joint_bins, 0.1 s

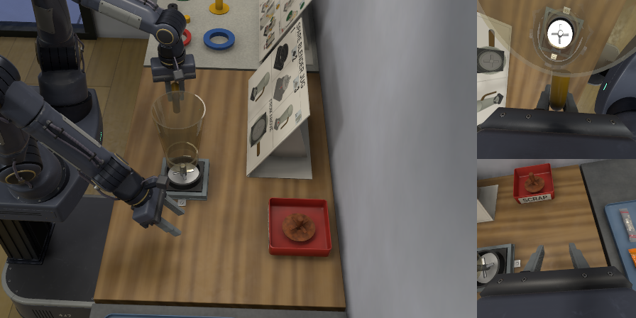R joints -24 13 -41 127 31 1 131, 459 -300 125, 61 -1 -79, -3 -100 -1, 50. L joints -72 40 -61 93 15 72 113, 421 44 221, 0 0 -100, -98 -22 0, 21. Torso joints 457. Base. Camera 613 -1016 1219, -1 65 -76, 100 4 3

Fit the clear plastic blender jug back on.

119 133 113 125 133 129 132 115 128 128 128 128 128 128 128 1 128 128 128 128
